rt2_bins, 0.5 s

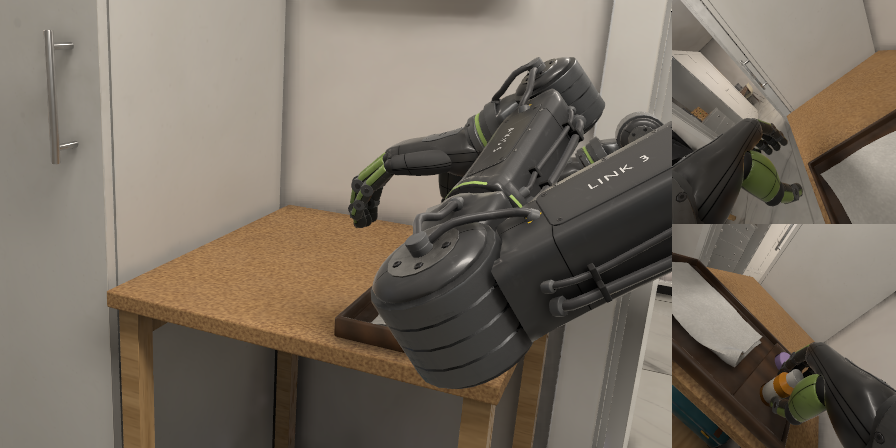R 357 -338 60, 25 -1 -97, 95 21 24, 27, tips 15 24 124, 21 67 125, 4 66 125, -12 60 122, -27 63 109. L 429 16 151, 28 -5 -96, -96 0 -28, 60, tips 15 -9 125, 21 -85 126, 4 -84 125, -12 -84 122, -28 -87 109. Base. Camera 174 774 389, 38 -88 -29, -91 -42 5

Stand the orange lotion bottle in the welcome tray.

0 128 128 128 128 128 128 169 126 108 133 129 142 131 128 136 130 128 131 128 128 131 128 128 128 128 128 128 128 95 128 128 128 128 128 128 128 128 128 128 128 128 128 128 128 128 128 128
